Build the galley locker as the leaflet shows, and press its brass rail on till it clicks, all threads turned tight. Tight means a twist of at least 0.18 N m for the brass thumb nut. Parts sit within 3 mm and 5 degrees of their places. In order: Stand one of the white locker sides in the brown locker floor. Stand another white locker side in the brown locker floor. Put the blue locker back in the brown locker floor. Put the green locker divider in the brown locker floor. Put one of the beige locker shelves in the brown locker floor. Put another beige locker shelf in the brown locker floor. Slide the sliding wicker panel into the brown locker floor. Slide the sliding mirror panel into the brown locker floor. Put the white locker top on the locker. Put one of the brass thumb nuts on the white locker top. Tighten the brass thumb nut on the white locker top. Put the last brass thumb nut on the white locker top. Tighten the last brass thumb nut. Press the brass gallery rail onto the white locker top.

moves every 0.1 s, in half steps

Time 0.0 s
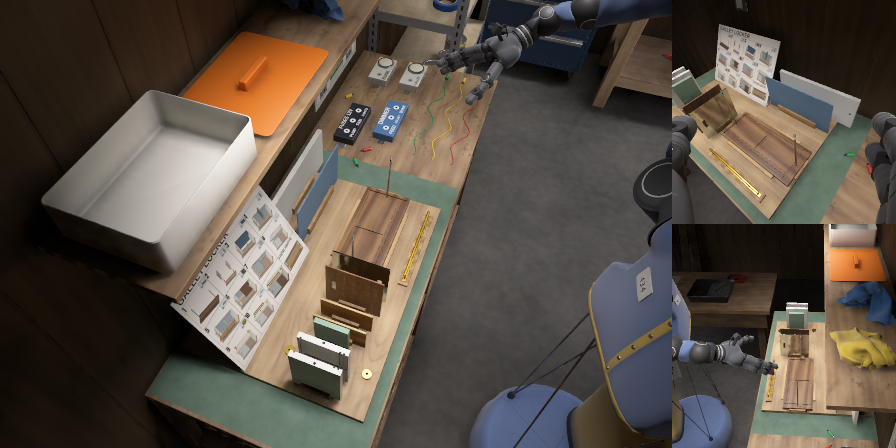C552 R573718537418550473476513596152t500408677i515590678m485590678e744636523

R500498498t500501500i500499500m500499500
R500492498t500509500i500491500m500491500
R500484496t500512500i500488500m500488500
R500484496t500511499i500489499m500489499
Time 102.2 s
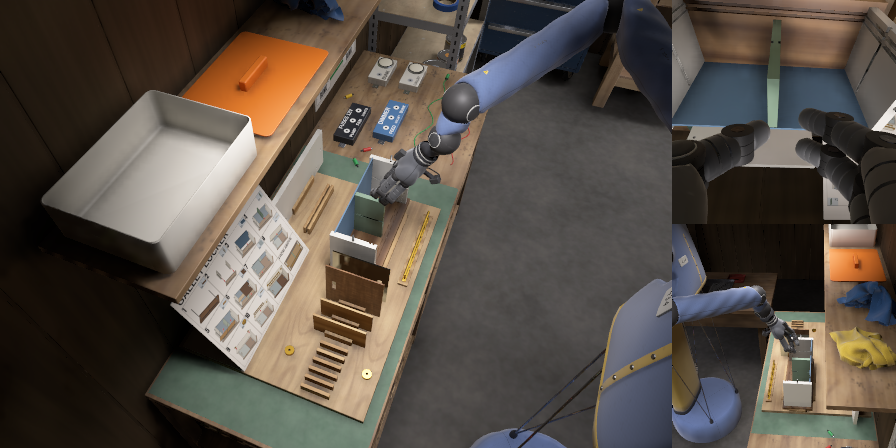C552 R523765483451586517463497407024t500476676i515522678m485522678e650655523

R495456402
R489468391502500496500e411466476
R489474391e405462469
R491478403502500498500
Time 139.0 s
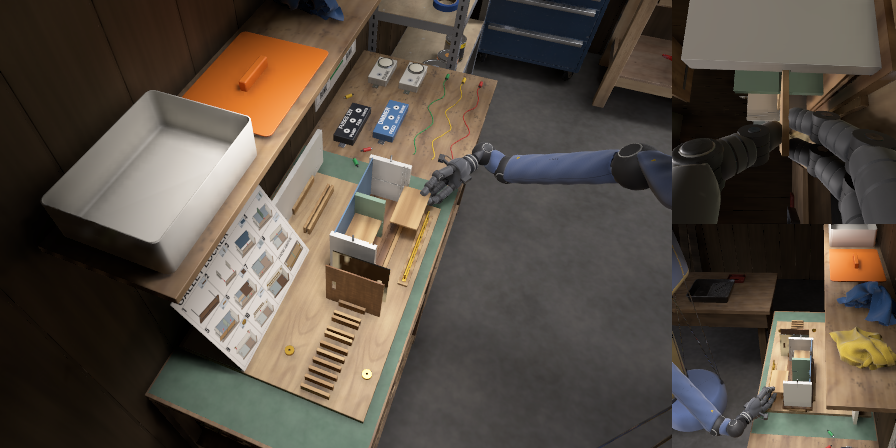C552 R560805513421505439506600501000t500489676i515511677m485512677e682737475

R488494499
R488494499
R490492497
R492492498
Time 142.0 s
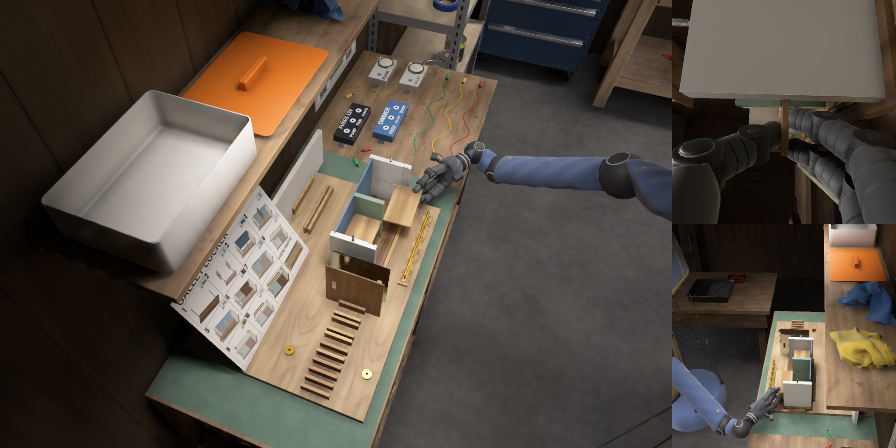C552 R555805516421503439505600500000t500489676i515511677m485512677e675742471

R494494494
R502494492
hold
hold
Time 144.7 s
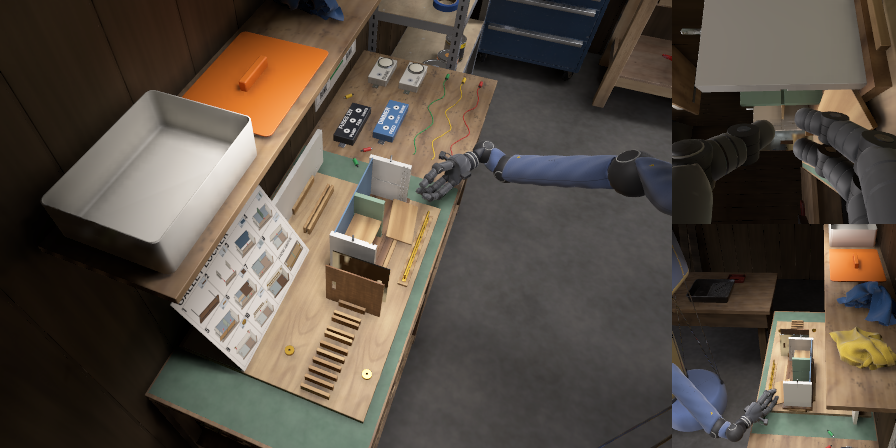C552 R561805519418503443508600494017t500480677i515519678m485520678e681741472

R505490484483520489500
R507492480477522487500
R509492480475524485500
R507492480475524485500
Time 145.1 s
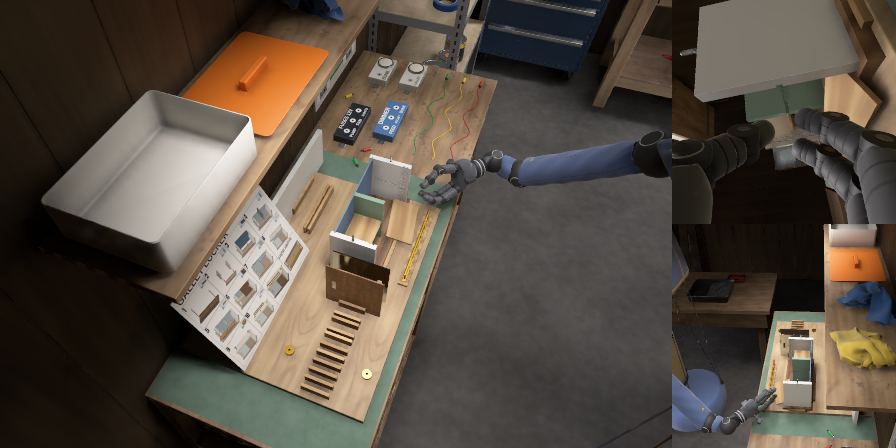C552 R562805516410502457514596475016t500480677i515519678m485519678e695730479

R507492480475526485500
R507494480475526483500
R509496480475526483500
R507494480475524483500
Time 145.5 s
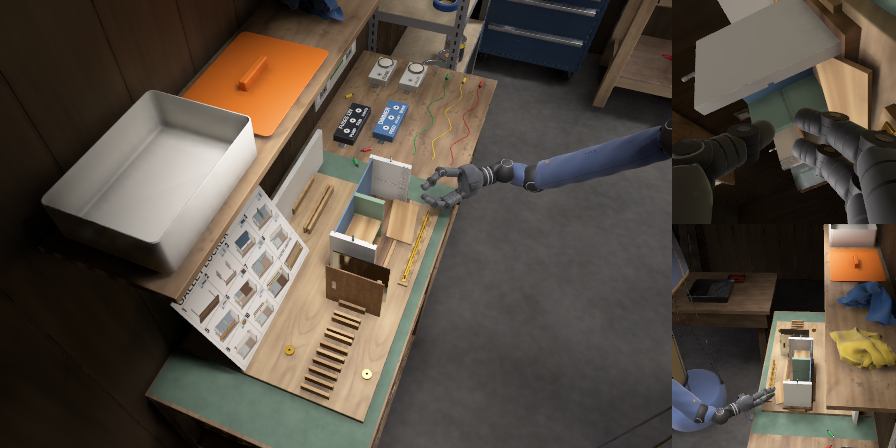C552 R563805513404506473518587455016t500480677i515519678m485519678e707719482

R507494480475524485500
R507492482475526485500
R507494482475526483500
R507494482475524483500
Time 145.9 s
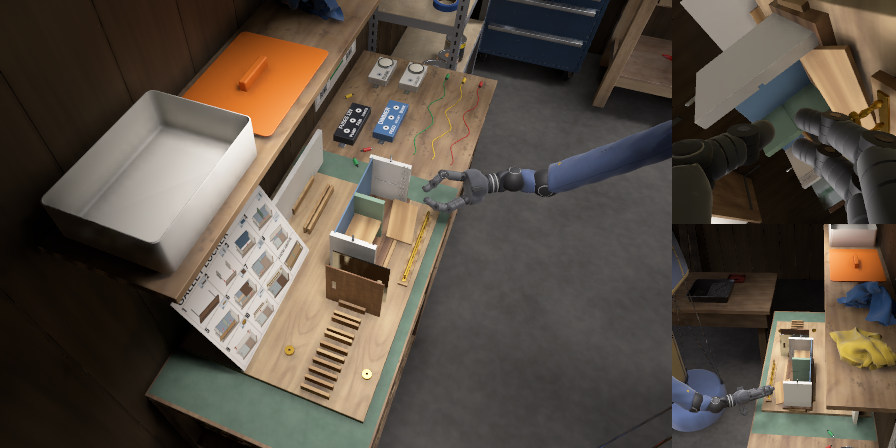C552 R564804511401514489517575436016t500480677i515519678m485519678e717712484

R507494480475524485500
R507494480475524485500
R505494482475524485500
R503494484475524485500
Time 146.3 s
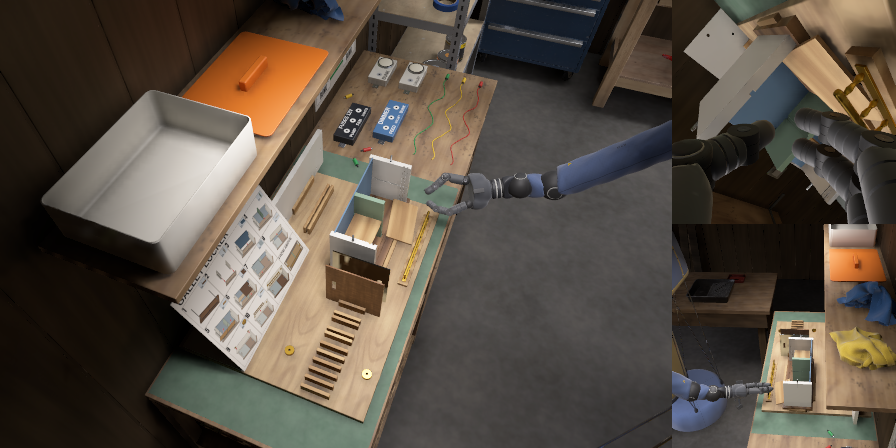C552 R565804508403523503512560421016t500480677i515519678m485519678e723706484

R501496482475524483500
R499496482475524483500
R499498482475524485500
R499498482475524485500
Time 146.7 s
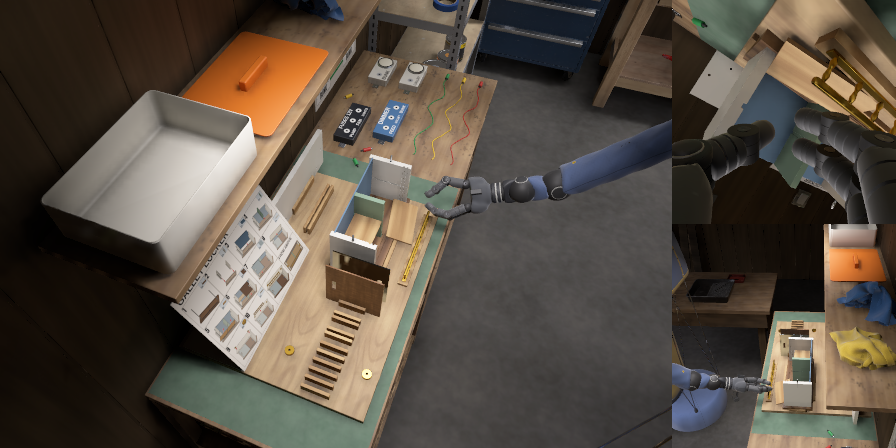C552 R565805505408535515502543410016t500480677i515519678m485519678e726702484

R499498484475526483500
R499498484475526483500
R499498482475524485500
R499498484475524485500e488486505
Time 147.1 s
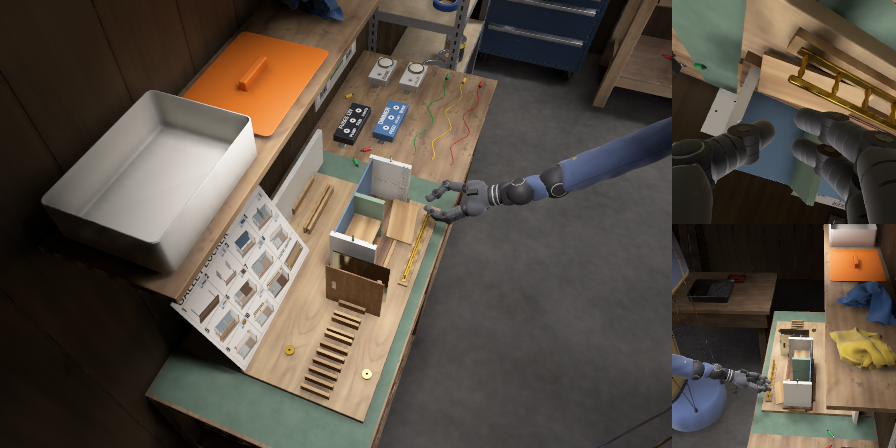C552 R565806502416548523489526404016t500480677i515519678m485519678e727700485

R497498484475524483500
R495498484475524483500
R499500484475524483500
R497496486475524485500
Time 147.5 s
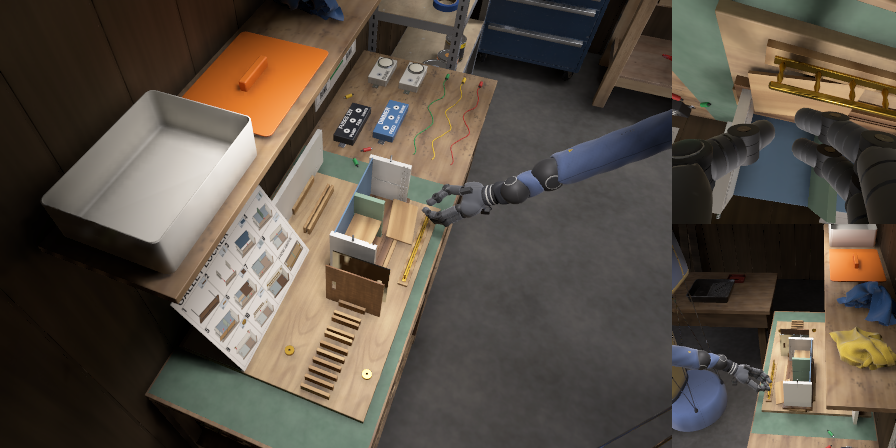C552 R564807500426562527474511404016t500480677i515519678m485519678e724698486

R499496486479520487500
R499498488483516487500
R492498494489512489500
R486498497490508494500
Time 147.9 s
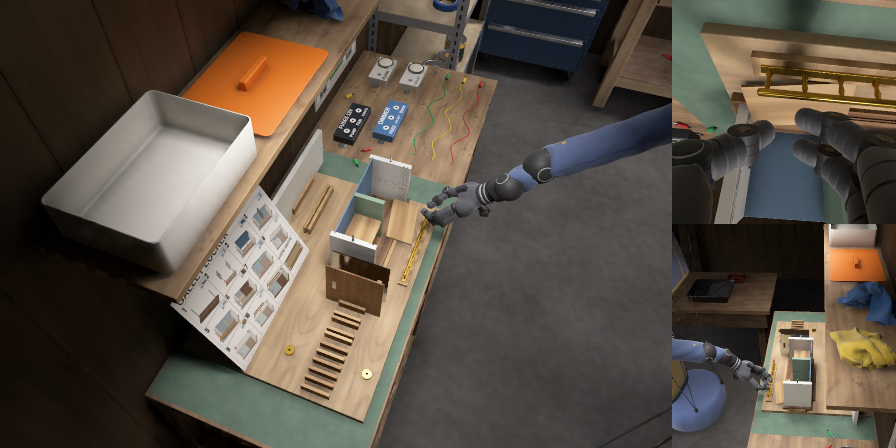C552 R563807498434570527464502407016t500480677i515519678m485519678e720698486

R478498503
R472494509498502498500
R465496510
R465496512
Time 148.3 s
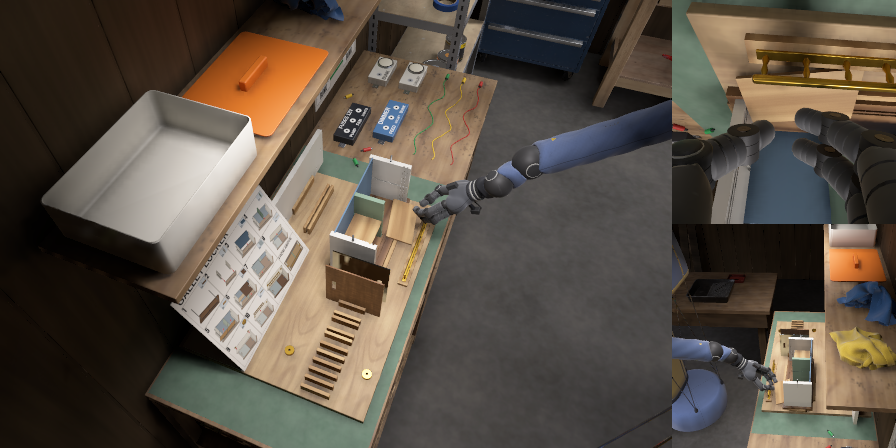C552 R557807501435571527462501407016t500480677i515519678m485519678e714700487

R465496510
R465496510
R467496510
R467496510
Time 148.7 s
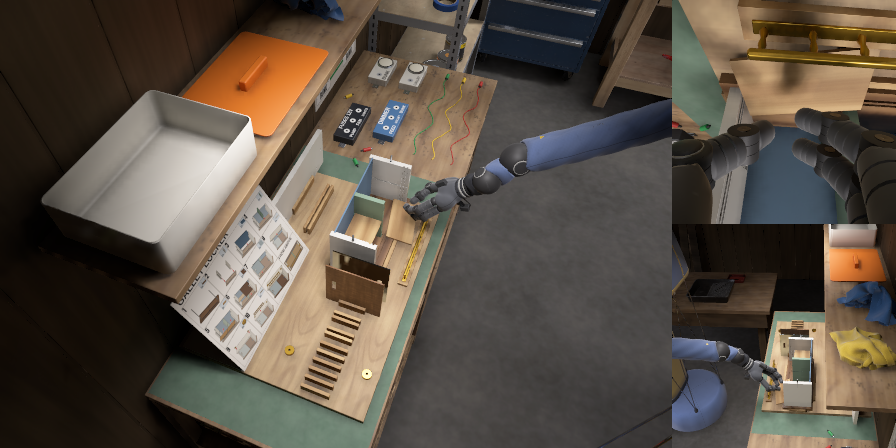C552 R550807504435571527462501407016t500480677i515519678m485519678e708702487

R465494510
R465494512e466508500
R470496508e470506500
R476496507e472504501
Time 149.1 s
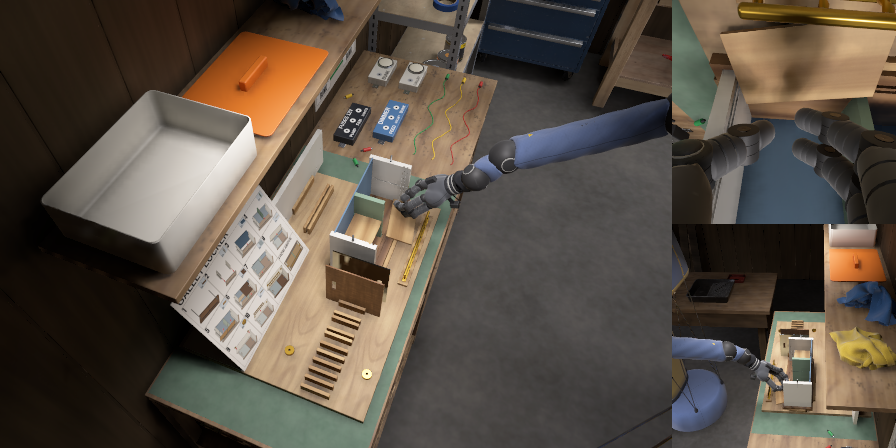C552 R543807506435571527462501407016t500480677i515519678m485519678e702704487

R486496503e482506499
hold
hold
hold
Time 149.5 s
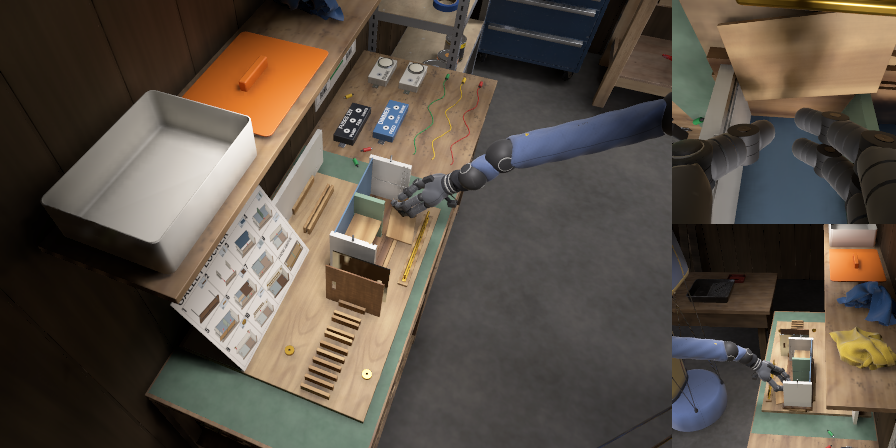C552 R542807507435571527462501407016t500480677i515519678m485519678e700704487

hold
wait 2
R500498500
hold
R502498500
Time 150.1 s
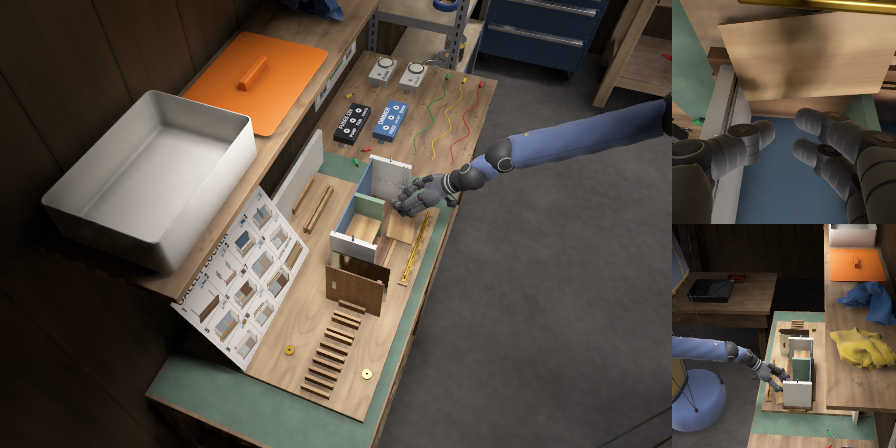C552 R541808507435571527462501407016t500480677i515519678m485519678e700704487

hold
hold
hold
R506496490t500493500i500507500m500507500
R513494485500500498500t500484500i500515500m500515500
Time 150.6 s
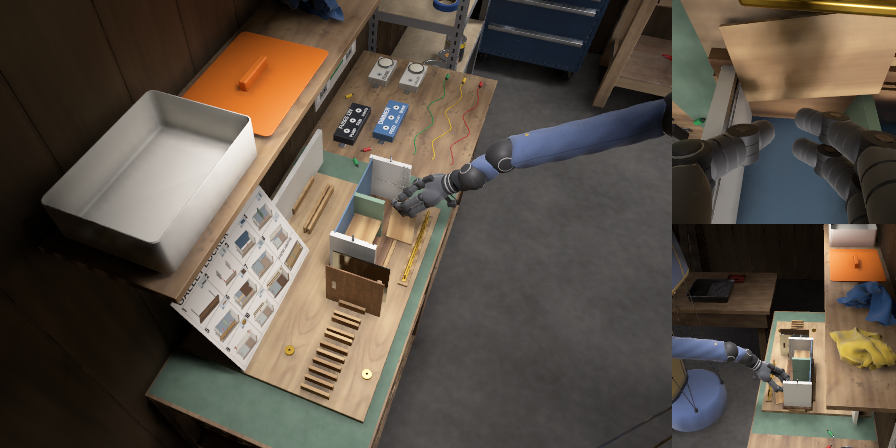C552 R542808507435571527462501407019t500478677i515520678m485520678e700704487

R519494481498498496500t500478500i500522500m500522500
R521494479498498494500t500475500i500526500m500526500
R521496479496498492500t500474500i500527500m500527500
R517498481496498492500t500474500i500527500m500527500
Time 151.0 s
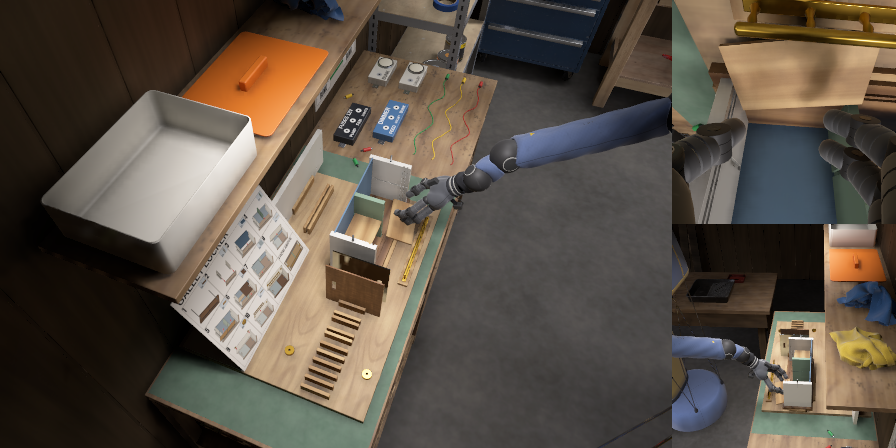C552 R546807503438574525463501407078t500449677i515549679m485549679e702703487

R513500485495498490500t500474499i500527499m500527499
R511504485495498488500t500474499i500525499m500527499
R507504488495498486500t500476499i500518500m500520500
R505504488495498486500t500487501i500510501
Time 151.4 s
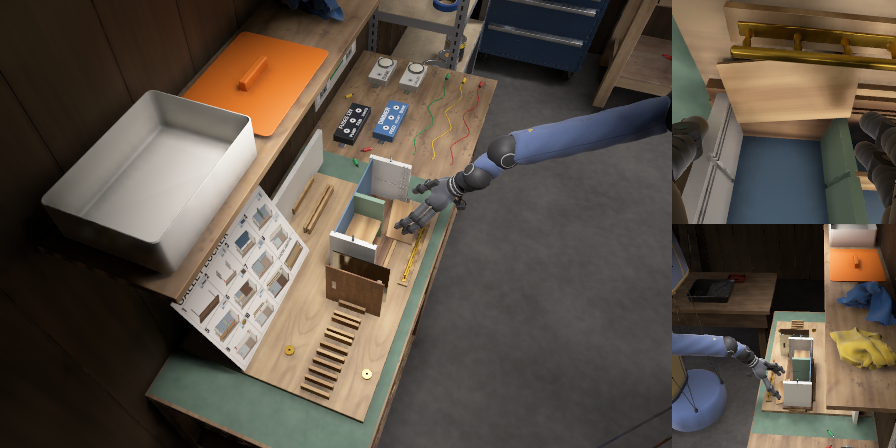C552 R549809500444580522465500406145t500415677i515582678m485583678e700702488

R503504490495498488500t500496501i500509500m500507500
R502506492495498486500t500497499
R502506496495498486500t500498499
R498504496495498488500
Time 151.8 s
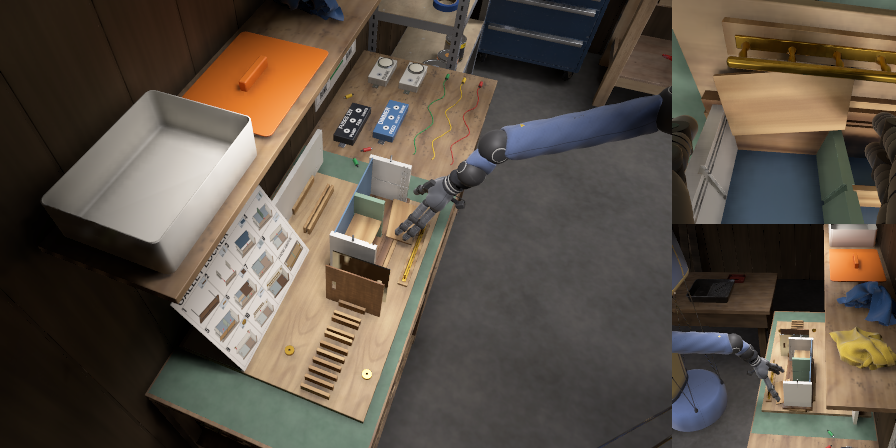C552 R549811499451585517466500406152t500408677i515591678m485590678e695702488

R498506496495498488500
R498504496495498488500
R498504498497498490500
R498502498497498490500
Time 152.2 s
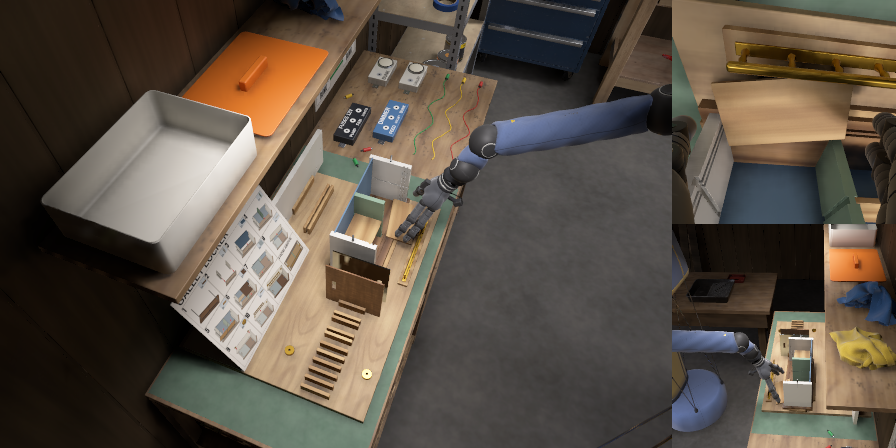C552 R549813499457589513468499405152t500408677i515591678m485590678e690703488

R498502496496498492500
R498502498498498492500
R500504498498498492500
R498500498
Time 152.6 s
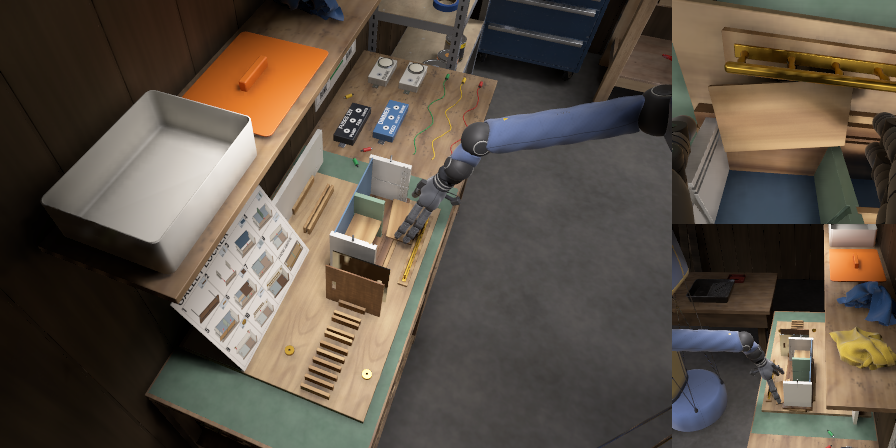C552 R548814499462592511469498405152t500408677i515591678m485590678e685703487

R500500498498500496500
R500498498
hold
hold
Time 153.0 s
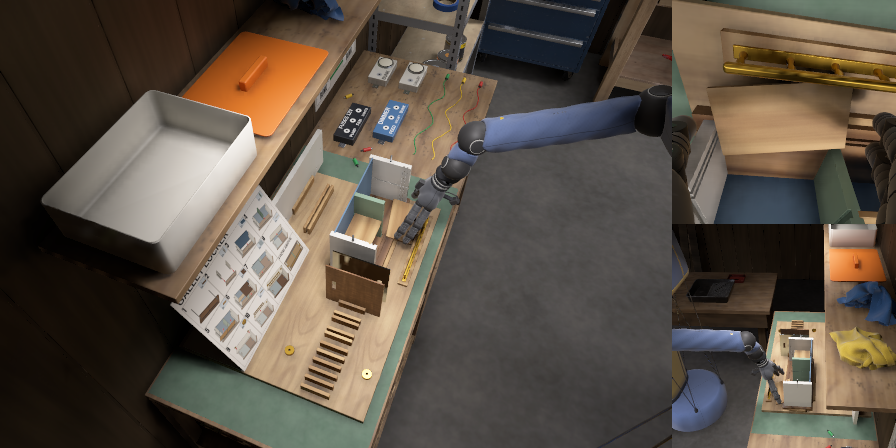C552 R548815499464593510469498405152t500408677i515591678m485590678e683703487

hold
R502498498
R502504498
R502508498
R500508498
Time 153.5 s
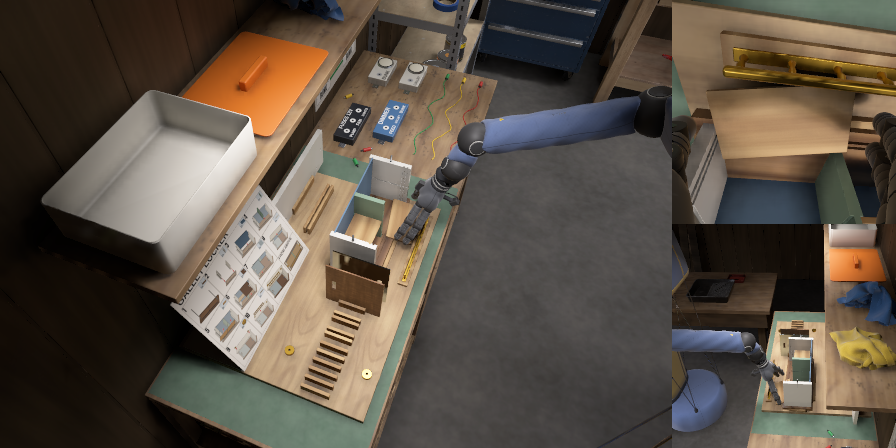C552 R548816499464593510469498405152t500408677i515591678m485590678e683703487

R500508498e490502499
R500508496
R500508496
R500506498
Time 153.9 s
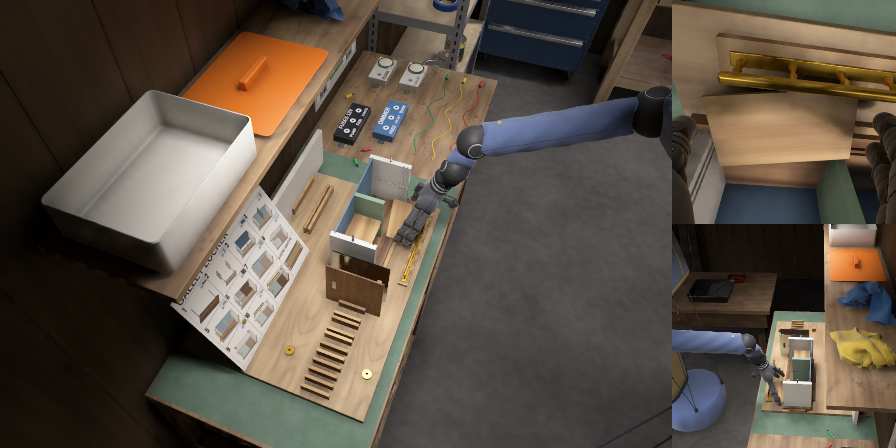C552 R548819499464593510469498405152t500408677i515591678m485590678e683704487

R500508498
R500508498
R500508498
R498508498
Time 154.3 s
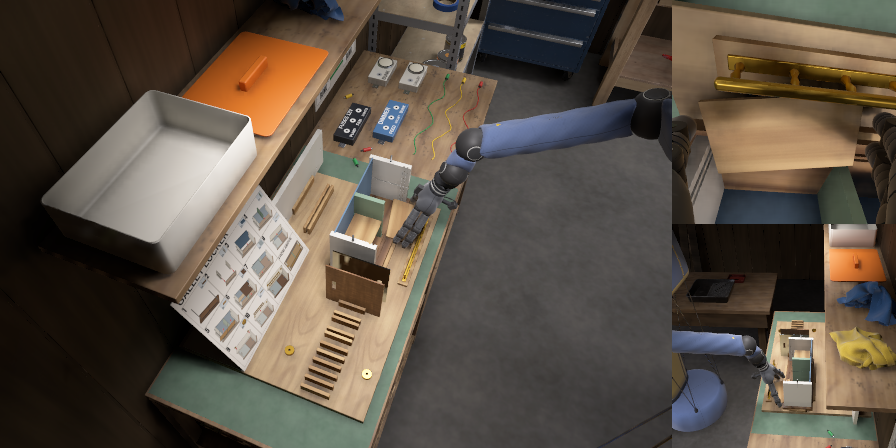C552 R548821500464593510469498405152t500408677i515591678m485590678e682705487

R498508496
R500506496
R502504498
R502502498
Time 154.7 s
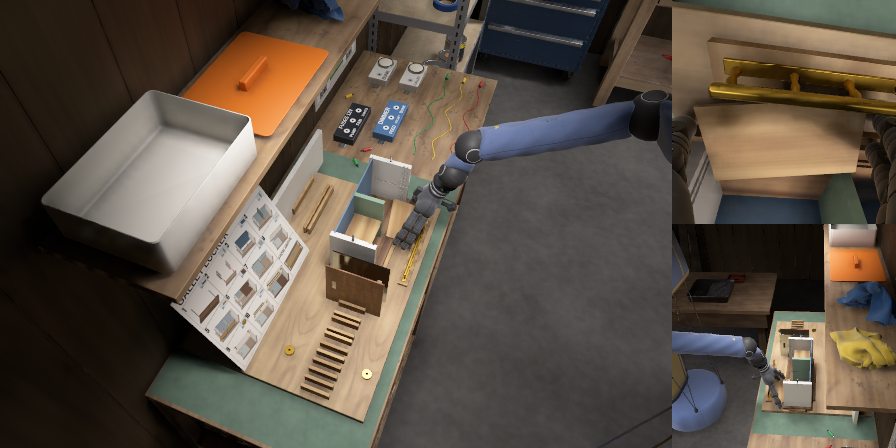C552 R548823500464593510469498405152t500408677i515591678m485590678e681706487

R500502496
R500500496
hold
R500498498
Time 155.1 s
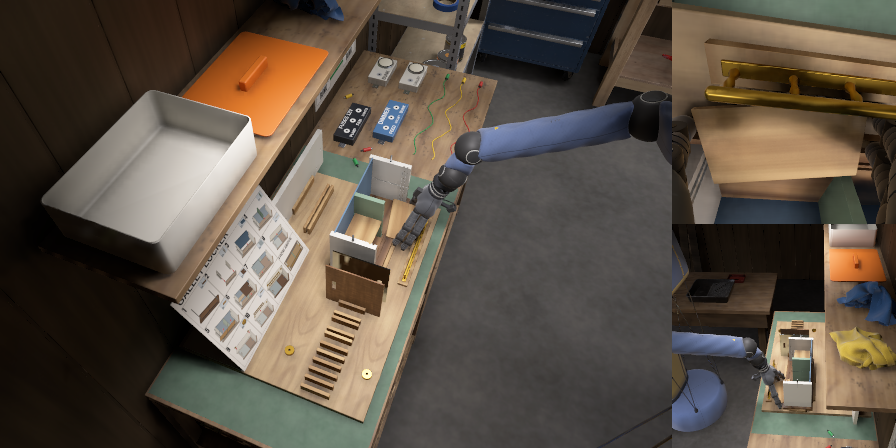C552 R548824500464593510469498405152t500408677i515591678m485590678e681706486

hold
R502498498
hold
hold
R500496496t500502500i500498500m500498500
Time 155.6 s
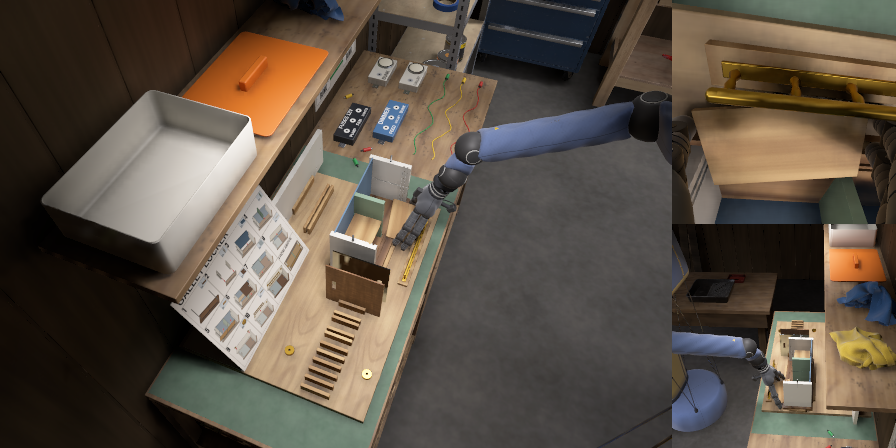C552 R548824500464593510469498405152t500408677i515591678m485590678e681706486

Rt500505500i500494500m500495500
Rt500505500i500495500
Rt500504500i500495500m500496500
Rt500504500i500495500m500495500
Rt500499500i500494500m500501500
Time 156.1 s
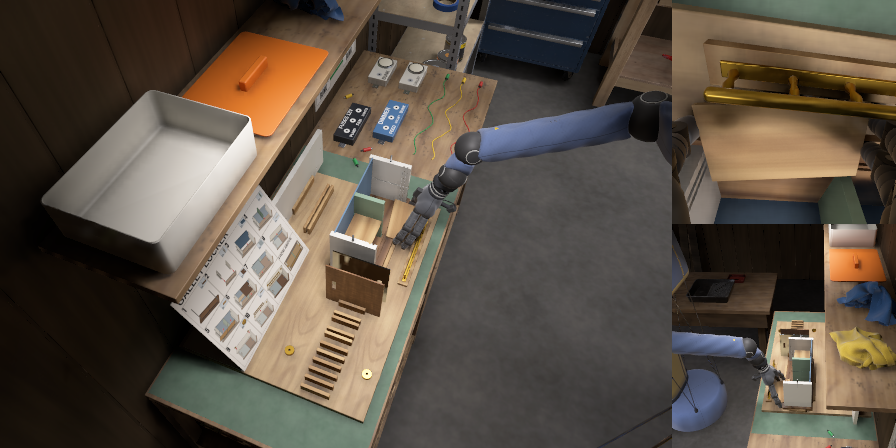C552 R548824500464593510469498405149t500414677i515586678m485585678e681706486

Ri500494500m500501500
Rt500502501i500498501m500497501
Rt500512503i500493503m500490502
Rt500520504i500486504m500484503
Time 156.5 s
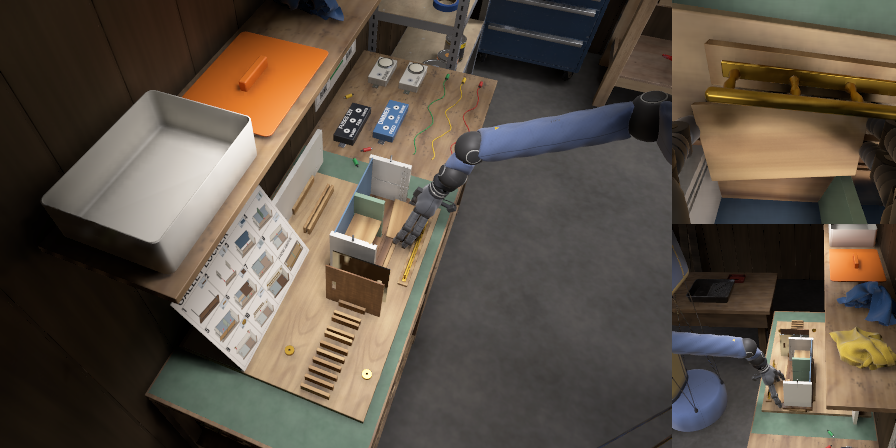C552 R548824500464593509469497405146t500415677i515583678m485584678e681706486

Rt500523505i500482504m500482504
Ri500482504
Rt500522504i500481504m500482504
hold
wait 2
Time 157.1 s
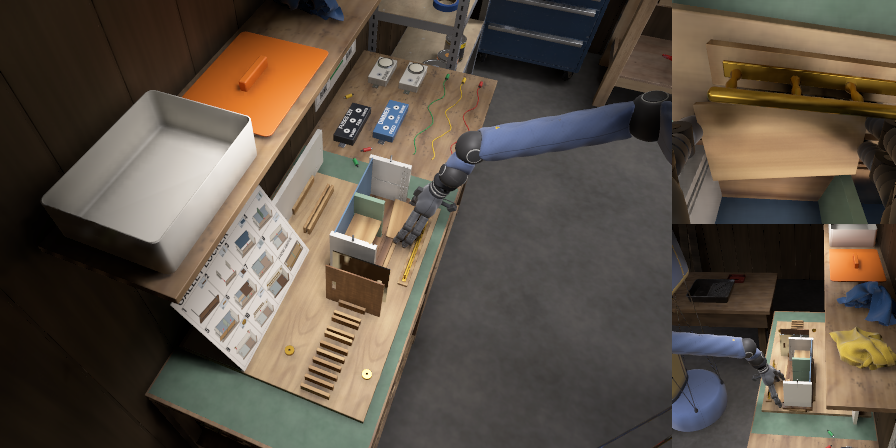C552 R548824500463593509469497405144t500416677i515583678m485583678e682706486

R498500496502502496500
R498498494500504492500
R496498494499506490500
R496498496497506488500
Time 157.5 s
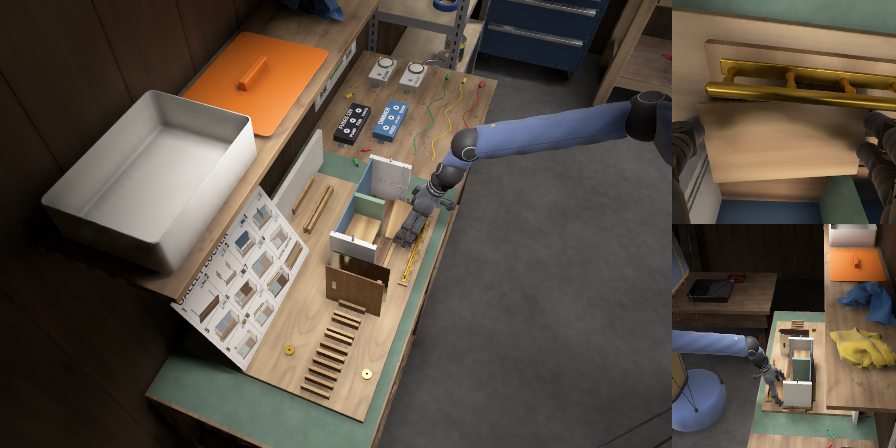C552 R548823499467594507467496406138t500419678i515581678m485579679e679706486

R498502496497506486500t500518504
R496506494499506484500t500518502i500483503m500487502
R496506494501506484500t500518502i500487502m500484502
R500498498502500502500
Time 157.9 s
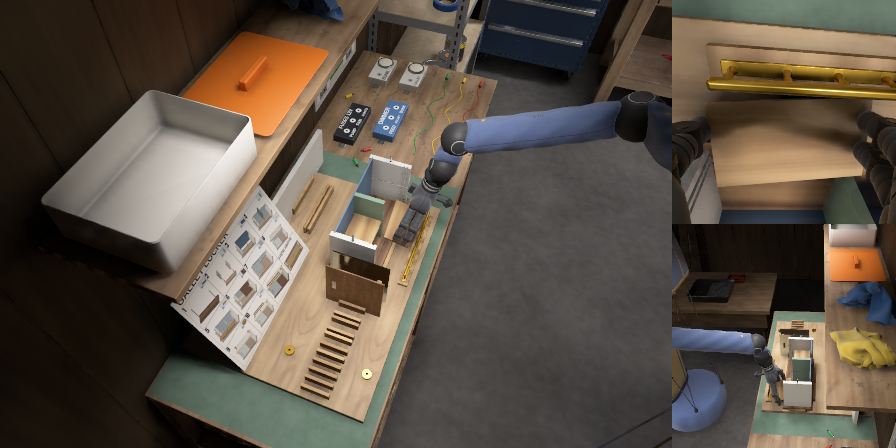C552 R547822499474597503464494407130t500424679i515576680m485578679e672706485

R502498498t500518501i500484501
Rt500515500i500486500m500484501
Rt500512499i500488500m500487500
Rt500512499i500489500m500487500
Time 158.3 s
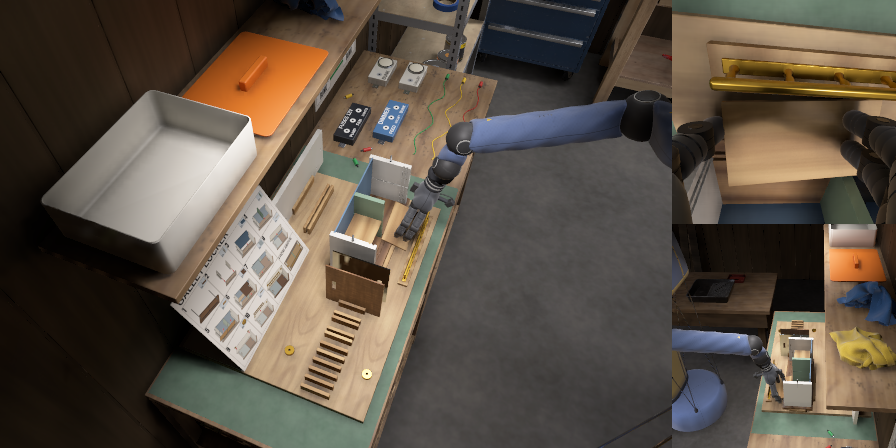C552 R548821499470595503466492406105t500437679i515563680m485566680e676706486

Rt500514499i500488500m500486500
Rt500514499m500487500
R500502496t500502501i500499501m500497501
R500498496t500480502i500518502m500516502
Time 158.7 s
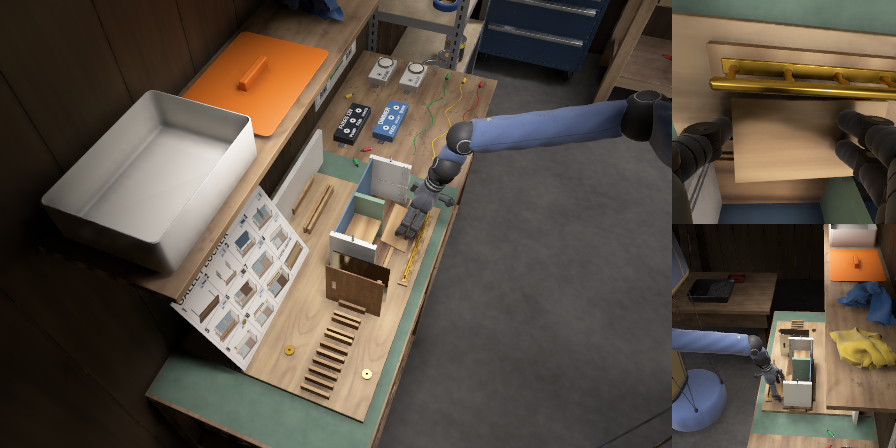C552 R548822499471596503466492406097t500441679i515560680m485561680e676705486

R498494494t500471500i500526500m500524500
R498488492506502496500t500472496i500521498m500521498
R497486488506502496500i500515497m500515497
R495486484508502496500i500509498m500508498
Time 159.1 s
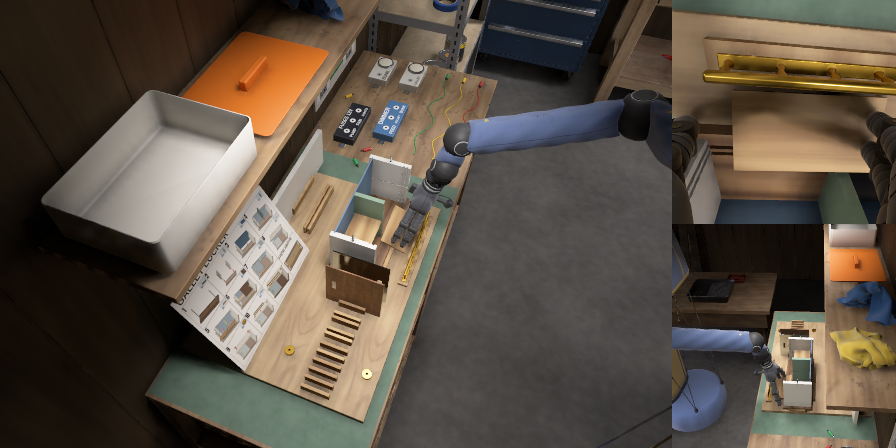C552 R547820498472596507465496407152t500409677i515588679m485589678e674705486

R493490482508502496500
R491492480506502496500
R491496482506502496500
R493496484504502498500
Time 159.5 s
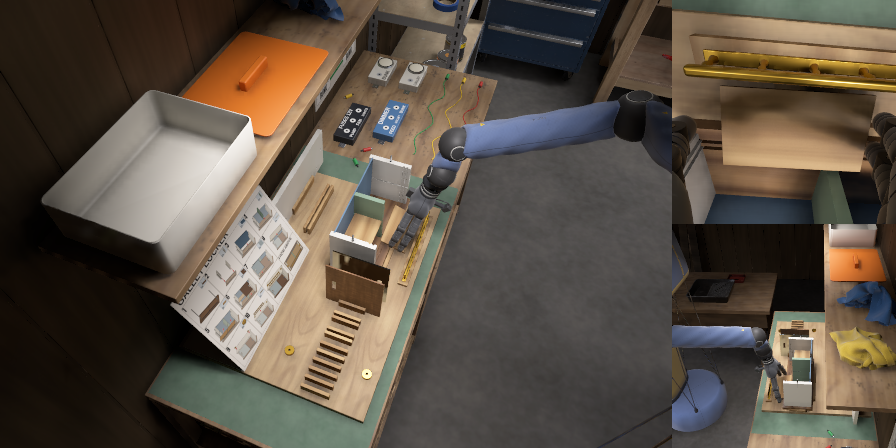C552 R545819495475596512463502407152t500408676i515591678m485590678e671705485

hold
hold
hold
Rm500512494
hold
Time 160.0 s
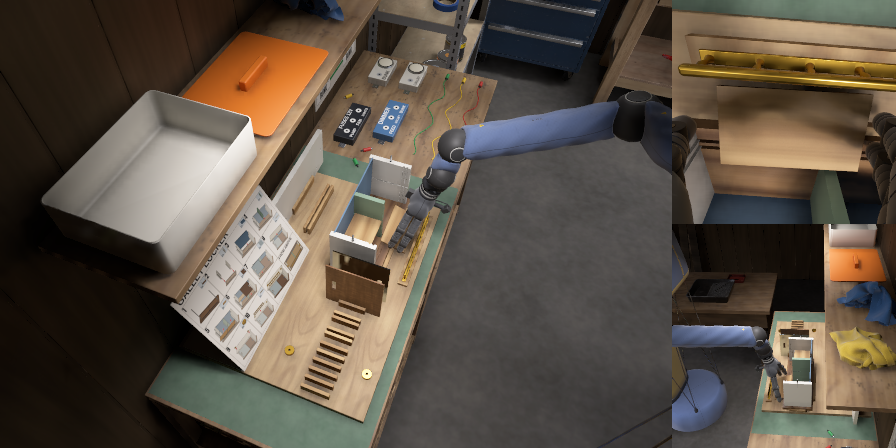C552 R545819494475596512463502407152t500408676i515591678m485593677e670705485

Rm500512494
Rm500511494
Rm500511493
Rm500511493
